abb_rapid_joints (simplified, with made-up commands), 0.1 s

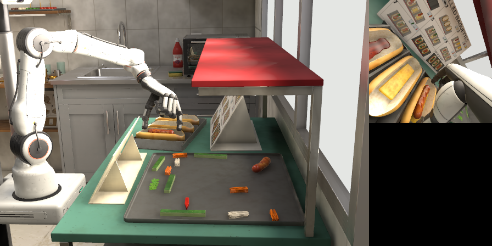R joints -46 3 107 -68 83 42, 495 236 69, -6 -34 -94, 98 -19 0, 83, tips 21 -5 176, 22 137 178, 9 62 105, -14 57 94, -31 56 84. Torso joints 341. Base. Camera 720 -1406 540, -8 96 -27, 100 8 -2
MoveAbsJ [-46.0,2.7,106.9,-68.1,82.9,42.2], v10, fine, tool0;
g_MoveTo 83.1;
Set_thumb [20.8,-5.2,176.3];
Set_index [21.7,136.6,177.9];
Set_middle [8.8,61.9,105.3];
Set_ring [-13.7,56.9,93.9];
Set_little [-30.6,56.0,83.5];
Set_torso [341.2];
Set_base [0.0,0.0,0.0];

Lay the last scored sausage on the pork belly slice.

MoveAbsJ [-43.8,0.9,107.1,-67.2,80.4,38.2], v150, fine, tool0;
g_MoveTo 86.3;
Set_thumb [21.0,-7.1,175.9];
Set_index [21.2,139.4,177.9];
Set_middle [8.9,61.8,104.9];
Set_ring [-13.8,57.6,93.5];
Set_little [-30.3,55.5,84.5];
Set_base [0.0,-0.1,0.0];
